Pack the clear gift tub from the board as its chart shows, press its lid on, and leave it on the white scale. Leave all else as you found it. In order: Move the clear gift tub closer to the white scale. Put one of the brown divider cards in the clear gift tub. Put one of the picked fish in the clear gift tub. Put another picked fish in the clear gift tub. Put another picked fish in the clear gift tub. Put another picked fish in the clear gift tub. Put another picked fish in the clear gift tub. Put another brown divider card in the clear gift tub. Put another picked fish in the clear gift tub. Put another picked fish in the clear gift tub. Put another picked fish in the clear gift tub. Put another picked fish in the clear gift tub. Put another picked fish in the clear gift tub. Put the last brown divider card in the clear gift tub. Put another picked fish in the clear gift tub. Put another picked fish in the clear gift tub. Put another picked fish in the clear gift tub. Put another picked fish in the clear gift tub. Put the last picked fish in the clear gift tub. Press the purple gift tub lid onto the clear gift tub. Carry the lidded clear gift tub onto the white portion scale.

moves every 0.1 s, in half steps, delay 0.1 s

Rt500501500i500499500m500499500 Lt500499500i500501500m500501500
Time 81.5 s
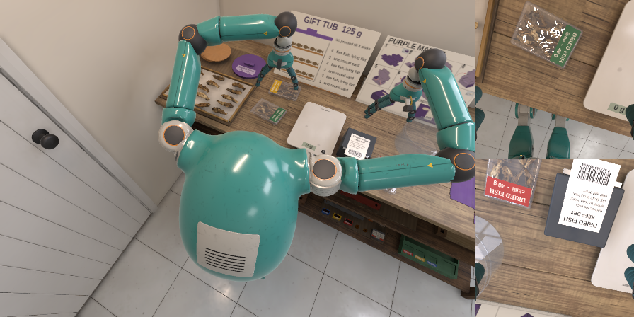C560 R635677397500600501402500522126t500425646i512574647m488574647e638642325 L535669432500600500597500477126t500575645i512426647m488426647e460622434

R508502499500500498500t500509500i500491500m500491500 L482508497496498496500t500491500i500509500m500509500
R520506501500500496500t500512500i500488500m500488500 L453520493491494493500t500488500i500512500m500512500
R528510502498500496500t500511500i500489500m500489500 L421532488485490489500t500489500i500511500m500511500
R530510502498500494500t500508499i500490499m500490499 L398542479479488485500t500491500i500511500m500511500
R530510502498500494500t500507500i500489500m500489500 L390548472477486482500t500493500i500511500m500511500
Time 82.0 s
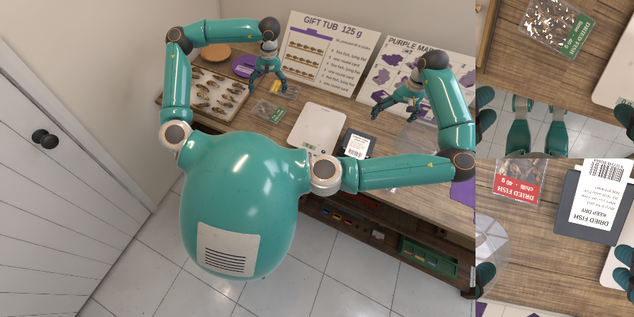C560 R640679397503600500402503522107t500437646i512561647m488561647e638642325 L523674429507600493598492482108t500563646i512438647m488438647e448625437

R530510502500500494500t500506500i500489500m500489500 L391552464476484480500t500494500i500511500m500511500e343546487
R530510502500500494500t500506500i500488500m500488500 L393554458474482478500t500494500i500511500m500511500e341546465
R532510502500500494500t500507500i500489500m500489500 L394558453472482480500t500494500i500511500m500511500
R530510502498500494500t500507500i500489500m500489500 L400564453473482482500t500493500i500511500m500511500
R530510502498500494500t500508500i500488500m500488500 L407570455473482484500t500492500i500511500m500511500
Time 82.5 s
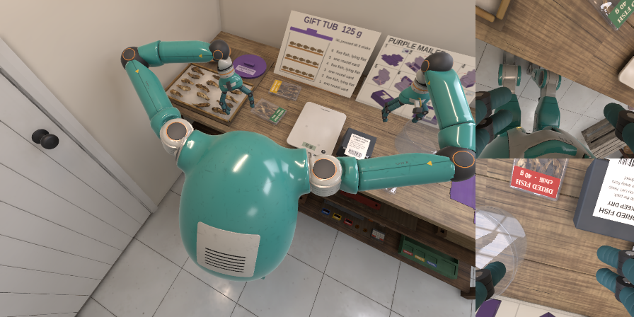C560 R648681397508600499403508522081t500447646i512545647m488545647e638642326 L494689417529592474596471502082t500554646i512454647m488454647e407638431

R530510502498500494500t500509500i500488500m500488500 L411578458473482488500t500491500i500512500m500512500
R532510502499500492500t500509500i500488500m500488500e502508506 L415586460473484492500t500491500i500512500m500512500
R530510502500502494500t500509500i500489500m500489500 L421590462478484498500t500491500i500506500m500506500
R530510502500500494500t500509500i500495500m500495500 L425592463482484503500t500491500i500506500m500506500
R528512502498500494500t500512500i500496500m500496500 L427594465485486509500t500489500
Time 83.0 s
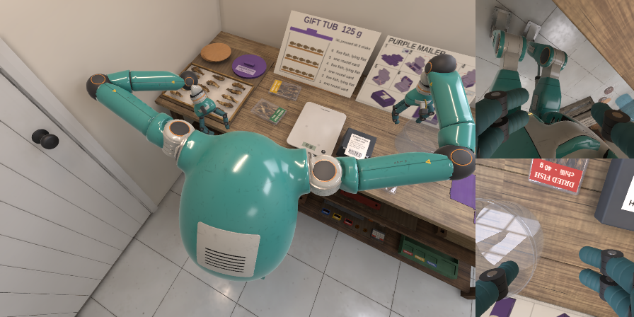C560 R656684398513599497403513522052t500459646i512529647m488529647e638643327 L472711406542581460590466525056t500541646i512468647m488468647e379646407

R526514502t500512500 L429596465487488515500t500496500i500501500m500501500
R524514502500500496500t500503499i500495499m500495499 L431596465489488519500t500492498i500508498m500508498
R522514502500500496500t500511497i500489497m500489497 L433596465491488519500t500495500i500501500m500501500
R518516503t500505499i500497499m500497499 L433598463493488519500t500492499i500506499m500506499
R516516505t500512497i500494498m500494498 L433598463495488518500t500485497i500510498m500510498
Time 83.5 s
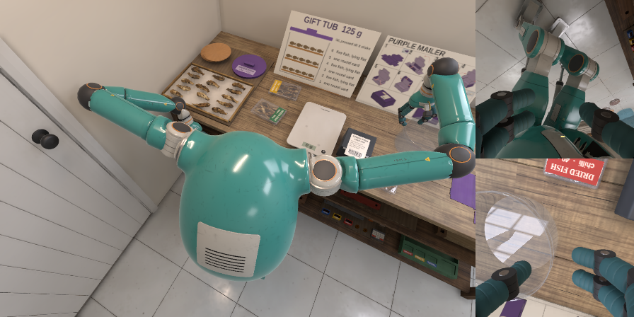C560 R663687399516599496404517522032t500472644i512521645m488521645e638643329 L453738395536582455590481539039t500530645i512474646m488474646e374648398

R514516505t500499501i500506501m500506501 L435596461497488518500t500499500i500498500m500498500
R514516503 L437596460501488518500t500503501
R512518503t500495502i500506502m500506502 L439598456505486518500
R512518503 L440598452511486517500
R508512503 L448594448513488515500
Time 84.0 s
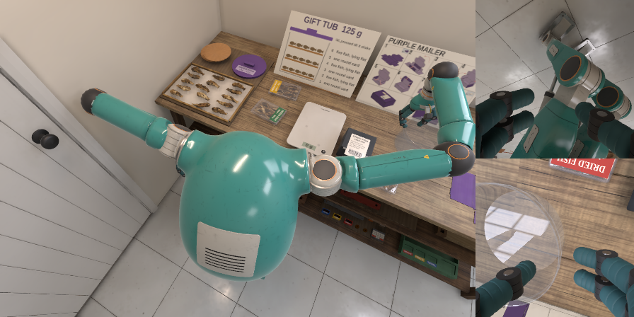C560 R667692400516599496404517522034t500474645i512526646m488526646e638644330 L436765384529587459586495551038t500528646i512473646m488473646e373654398

L458588443513490513500
L466580438513492511500
L473574432513492509500
L481568429510492505500
L490552441508494503500
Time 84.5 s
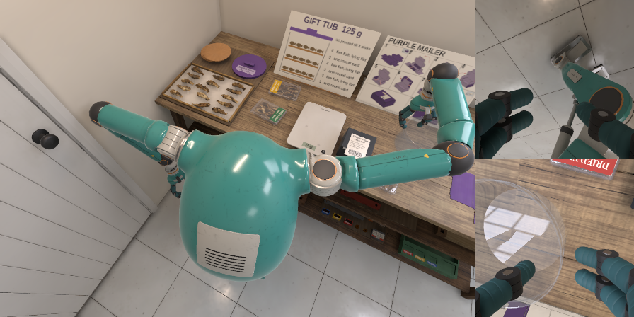C560 R668693400517599496404517522036t500473645i512526647m488526647e638644330 L427787366523593470581498558039t500529646i512472646m488472646e372670398

L495534454508496503500
R502500500 L499526462e485534455
L499526460504498502500e479534429
L497526458e478532413
L499524452504498502500e479528403
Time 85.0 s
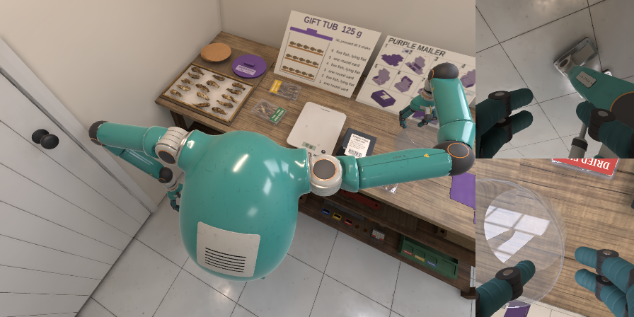C560 R668693400517599496404517522036t500473645i512526647m488526647e638643330 L426796354523594476579496561039t500529646i512472646m488472646e368682386

L504522444504498500500e482526385
L506522439504496500500e489524372
L503522436504496502500e498518362
L506524421504496500500e516514330
L509528403504494500500e540506299
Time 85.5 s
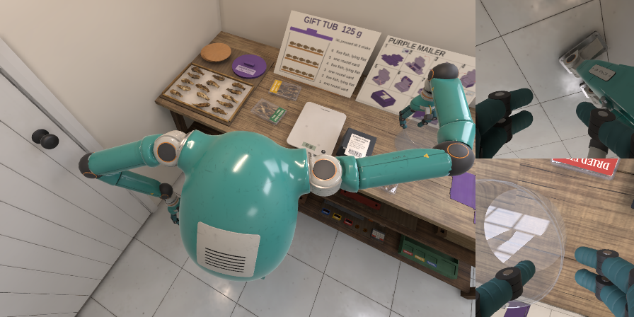C560 R668693400517599496404517522036t500473645i512526647m488526647e638644330 L427803338523595480578494563039t500529646i512472646m488472646e365689355

L510526409e552498324
L507518431504496502500e551494374
L503510460e531494434
Le512496475
hold
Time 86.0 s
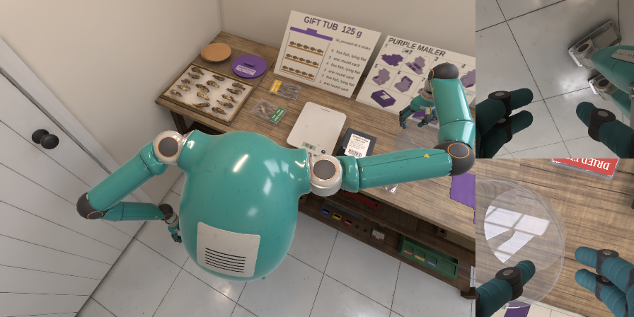C560 R668693400517599496404517522036t500473645i512526647m488526647e638643330 L429808320523596483575493566039t500529646i512472646m488472646e376689317

L502500500
R500500500
R500516502
R500538504
R500550504
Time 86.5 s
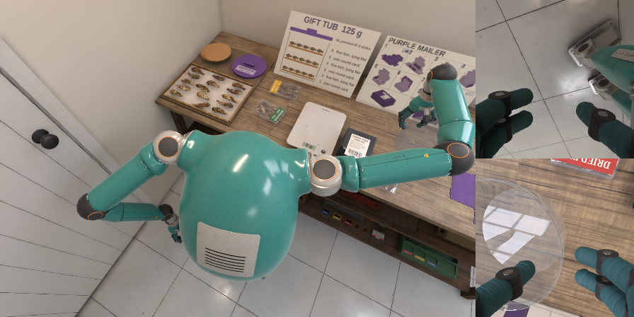C560 R668696401517599496404517522036t500473645i512526647m488526647e638644330 L429808320523596483575493566039t500529646i512472646m488472646e376689316

R500550502
R498542502
R498536502
R500524500
hold
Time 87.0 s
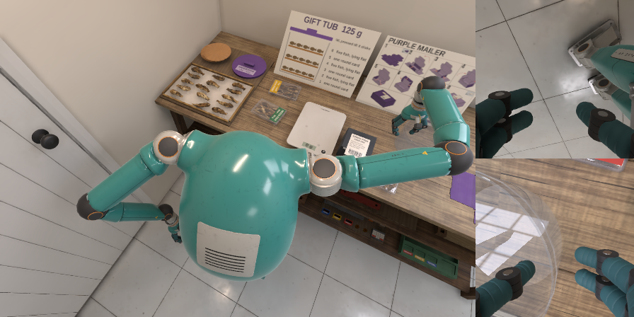C560 R668707401517599496404517522036t500473645i512526647m488526647e638644331 L430808320523596483575493566039t500529646i512472646m488472646e376689317

hold
R500500500t500501500i500498500m500498500
Rt500505500i500494500m500494500
hold
Rt500505500i500494500m500494500
Rt500505500i500494500m500494500
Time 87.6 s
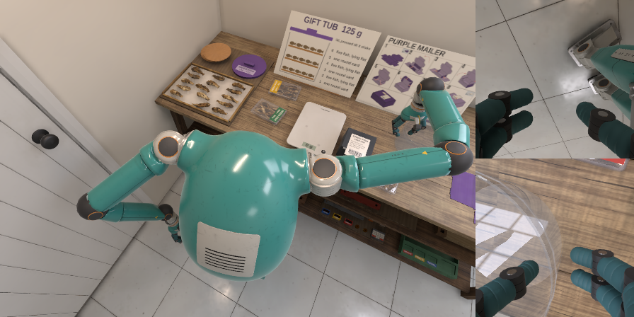C560 R668708401517599496404517522028t500477645i512522647m488522647e639644331 L430808320523596483575493566039t500529646i512472646m488472646e376689317

Rt500505500i500494500m500494500
Rt500505500i500494500m500494500
Rt500505500i500494500m500494500
Rt500505500i500494500m500494500
Rt500505500i500494500m500494500
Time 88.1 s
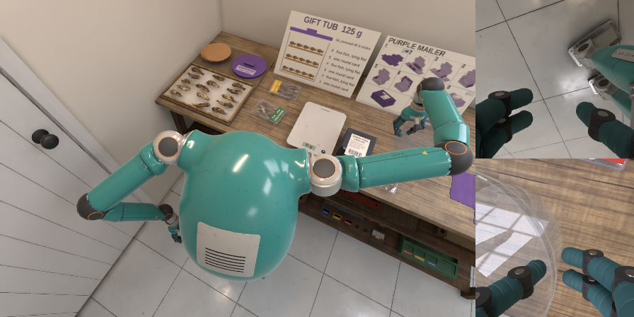C560 R668708401517599496404517522013t500484645i512514647m488514647e639644331 L430808320523596483575493566039t500529646i512472646m488472646e376689317

Rt500505500i500494500m500494500
Rt500505500i500494499m500494499
Rt500505500i500495499m500495499
Rt500501499i500498499m500499499
Rt500506497i500494498m500495498
Rt500512494i500490496m500491496
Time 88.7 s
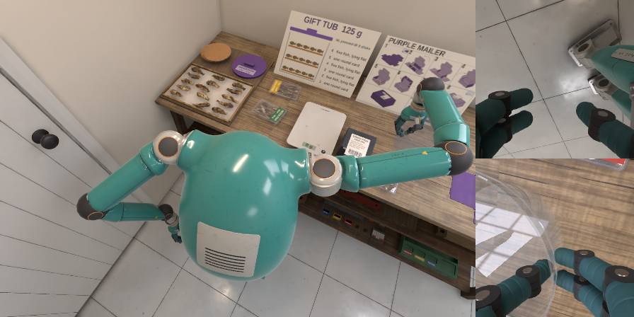C560 R668708401517599496404517522000t500490646i512507647m488507647e639644331 L430808320523596483575493566039t500529646i512472646m488472646e376689317

Rt500515492i500487494m500488495
Ri500488494 L499510488
L496522470496502504500e520512474
Rt500514493 L493530456494502506500e531514460
L493532452494500506500e535514457
L493532452496500506500e537514459
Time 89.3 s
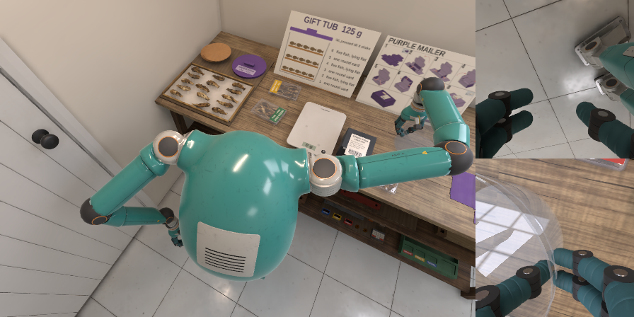C560 R668708401516599496404517522000t500491645i512506646m488505646e638644331 L429812315521596481576496565039t500529646i512472646m488472646e380691312

L493532452496502506500e539516461
R500480500 L494532450495502508500e541518463
R498454502 L495534452495502508500e544518465
R485444517 L493532454494502506500e546518467
R465452537 L493532454494500506500e548516467
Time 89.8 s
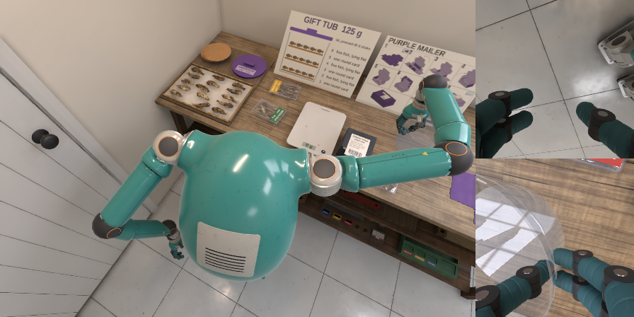C560 R668703401516599496404517522000t500491645i512506646m488505646e638644331 L427821302515596477576504564039t500529646i512472646m488472646e391696302

R448468552 L493532452494500506500e550518468
R438484563 L495532452494502506500e552520472
R430496565 L495532452495502508500e556522474
R428502559 L493534454495502508500e557522478
R425504551 L493530456496500506500e549524484
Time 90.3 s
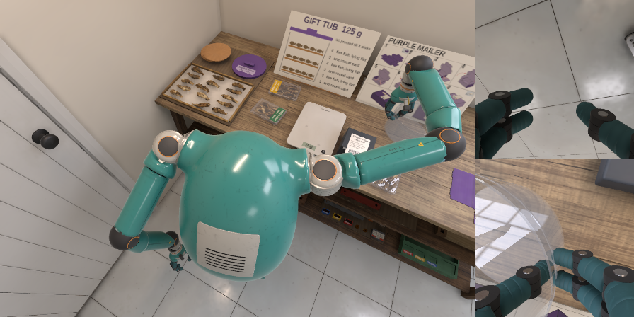C560 R653696415516599496404517522000t500491645i512506646m488505646e637642342 L426829289509595471577512563039t500529646i512472646m488472646e404701295

R423504548 L495526462496500504500e545520489
R421508544 L496516474e533514492
R422512538 L499506490498502502500e518506495
R430512531e485490537 Le504502498
R444508524e486492531
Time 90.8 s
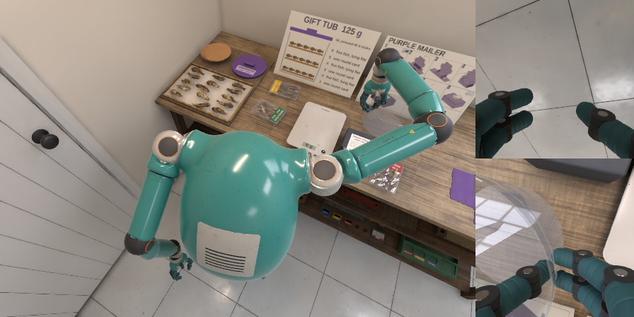C560 R632698427517599496404517522000t500491645i512506646m488505646e633641355 L424835281506595469577516562039t500529646i512472646m488472646e414705292

R465504515e491496519
hold
hold
hold
R500514500
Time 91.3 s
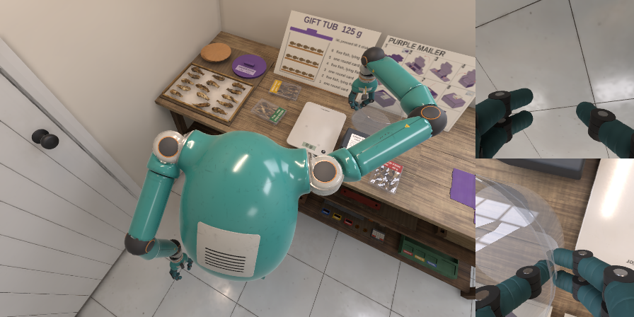C560 R624699430516599496404517522000t500491645i512506646m488505646e631640359 L425835281505595468577516562039t500529646i512472646m488472646e414705292

R500528500
R500532500
R500528500
R500524498500500498500
R500520500
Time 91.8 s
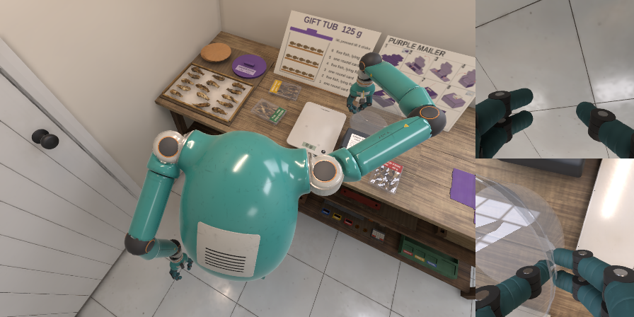C560 R624705430516599496404517522000t500491645i512506646m488505646e631641359 L425835281505595468577517562039t500529646i512472646m488472646e414705292

R500512500
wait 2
Rt500511495i500492497m500492497
Rt500504499i500497499m500497499
Rt500499500i500501500m500501500
Rt500498500i500502500m500502500
Rt500497500i500503500m500503500
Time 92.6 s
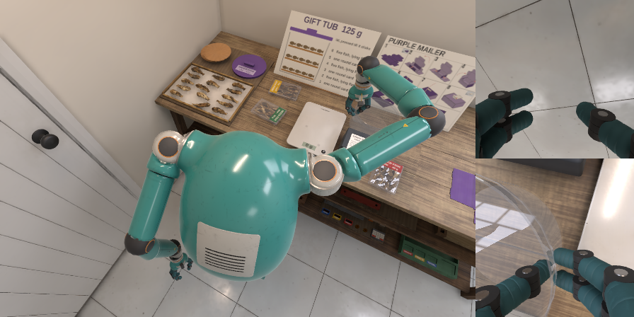C560 R624708430517598496404518522000t500490645i512506647m488506646e631642360 L425835281505595468577516562039t500529646i512472646m488472646e414705292

Rt500496500i500504500m500504500
Rt500487500i500514500m500515500
Ri500515500m500515500
Ri500512500
hold
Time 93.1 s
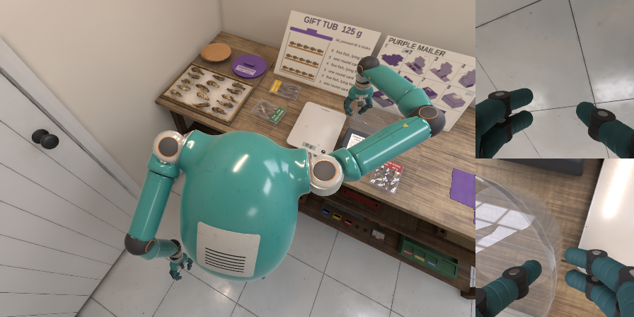C560 R624708430517598496404518522024t500478645i512519647m488519646e631642360 L425835281505595468577516562039t500529646i512472646m488472646e414705292

hold
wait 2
R500498500
R500492500
R500476500
R500458500
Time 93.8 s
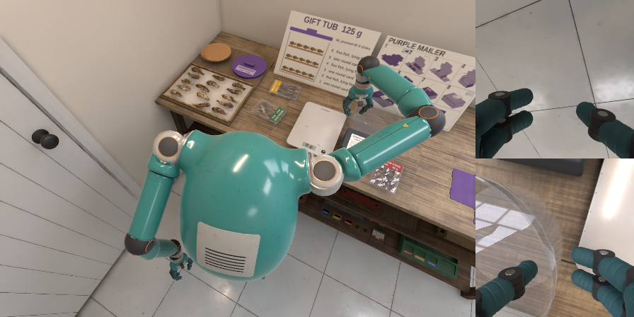C560 R624707430517598496404518522030t500475645i512523647m488523646e631642360 L425835281505595468577517562039t500529646i512472646m488472646e414705292

R500446498
R497440492500500502500
R492438472500500504500
R486440451500500506500
R484442439501500508500
